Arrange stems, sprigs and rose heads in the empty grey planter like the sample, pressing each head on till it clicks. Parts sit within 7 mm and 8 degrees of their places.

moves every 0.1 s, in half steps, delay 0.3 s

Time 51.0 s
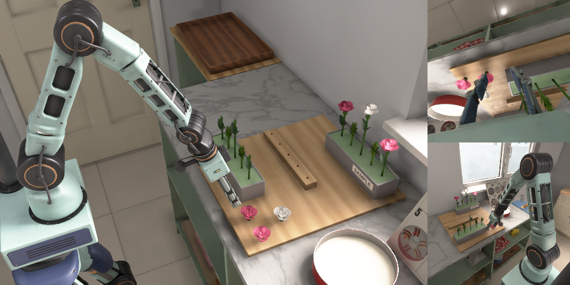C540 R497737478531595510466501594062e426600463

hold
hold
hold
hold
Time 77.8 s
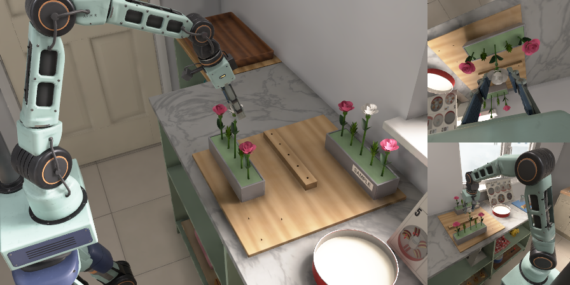C540 R505694522532594511468500595047e408596480

R500514502
R500512500
R500506500
R500502500
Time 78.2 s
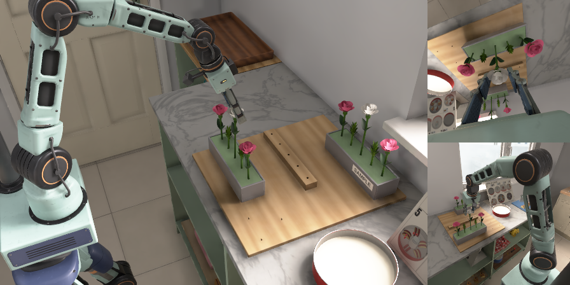C540 R505697521532594511469500595047e409596480

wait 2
R498510502
R496520501
R493524503
R493528503
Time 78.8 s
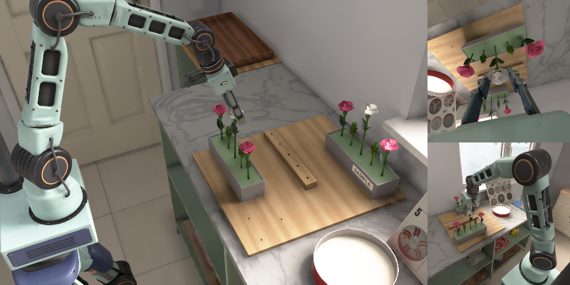C540 R505698521532594511469500595047e409596481

R495530503
R496528501
R496518499
R498504498
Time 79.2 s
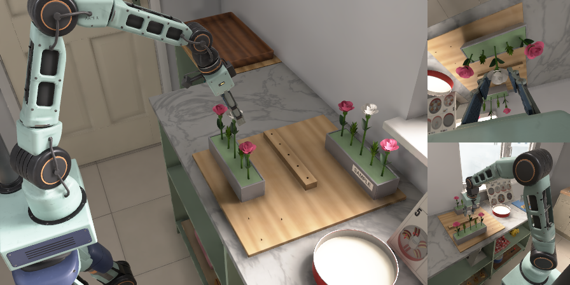C540 R504699522534594511469500595048e409596481

R498490500
R500478500
R500480500
hold
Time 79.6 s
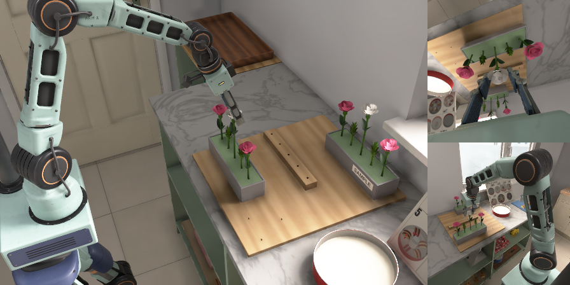C540 R504699522533594511469500595047e408596481

hold
R496508501
R493518503502500500500
R495518505
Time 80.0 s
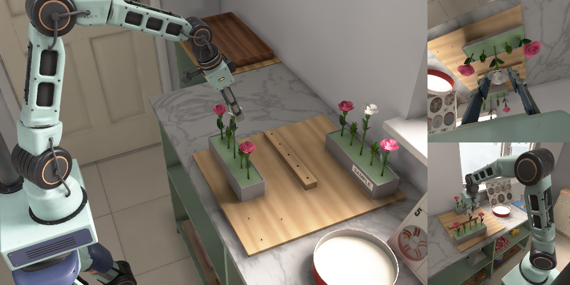C540 R504696522532594511469500595047e408596480

R497512504
R497506504
R498504502502500502511
hold
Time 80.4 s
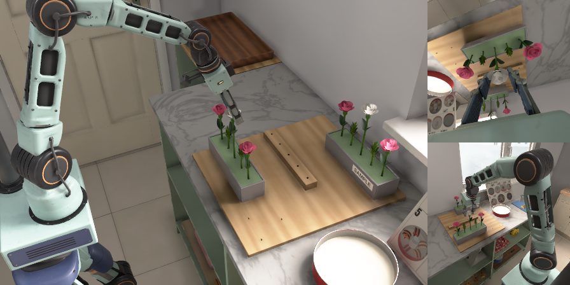C540 R503699522533594510469501595047e408596480

R500502502
hold
hold
hold
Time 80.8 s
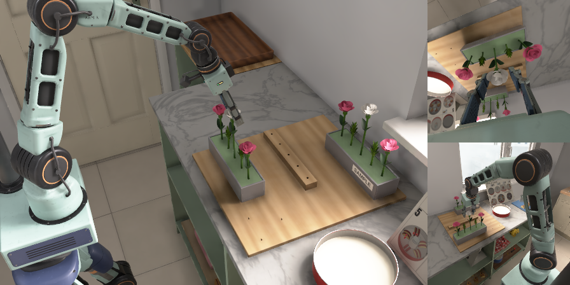C540 R503699523532594510468500595059e408596481

R496482499
R490460496
R487438494
R485424493
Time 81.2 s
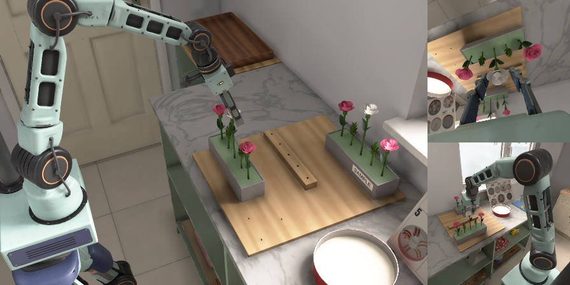C540 R503699523532594511469500595059e408596481

R483418493499500504500
R481422493497498508500
R485432493
R487446494497500504500
